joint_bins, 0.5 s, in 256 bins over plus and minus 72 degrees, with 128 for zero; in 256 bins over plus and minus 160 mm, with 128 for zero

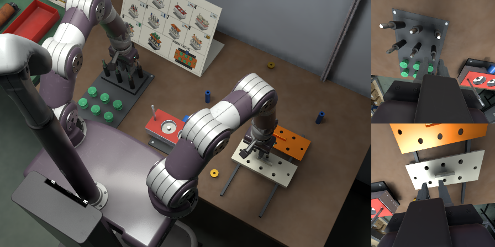R joints 16 47 35 86 2 12 -18, 414 -288 94, -1 1 -100, 1 -100 -1, 28. L joints 12 43 27 90 0 20 -12, 448 268 152, 0 0 -100, 0 -100 0, 25. Torso joints 918. Base. Camera -250 -457 1573, 38 26 -89, 52 -85 -3

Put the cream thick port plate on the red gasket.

135 136 125 119 129 131 120 76 128 128 128 128 128 128 128 69 128 128 128 128
